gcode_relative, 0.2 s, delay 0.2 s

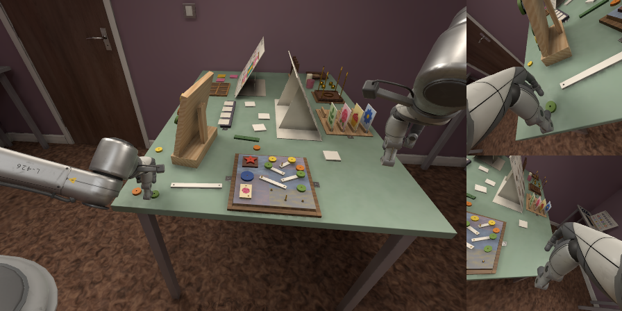R 604 -117 243, 0 0 -100, 98 -18 0, 24, tips 15 23 122, 17 79 124, 6 47 80, -11 43 71. L 481 451 31, 0 0 -100, -87 -50 0, 22, tips 15 -24 122, 17 -78 123, 6 -47 80, -11 -43 71. Base. Head 23 37. Camera 134 35 526, 73 31 -61, 39 -92 0

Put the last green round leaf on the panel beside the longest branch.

T1 G91 G1 X0.0 Y0.0 Z0.0 A0.0 B0.0 C0.0 S24.2
T2 G91 G1 X0.4 Y-0.2 Z-8.9 A0.0 B0.0 C0.0 S22.5
